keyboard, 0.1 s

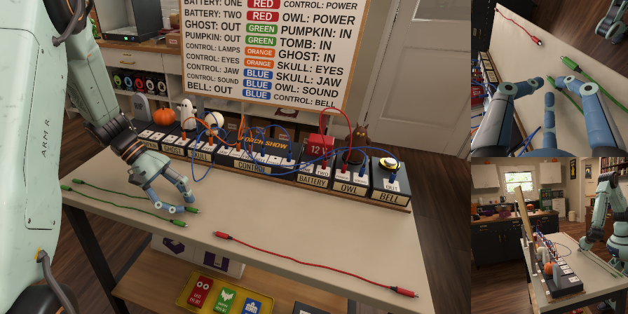R -123 459 483, 69 67 -28, -61 74 27, 22, tips 0 -19 146, 17 10 147, -17 10 146. Base. Camera 491, 0 56 83, 100 0 0

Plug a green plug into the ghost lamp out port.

> d1 f1 s1 q1
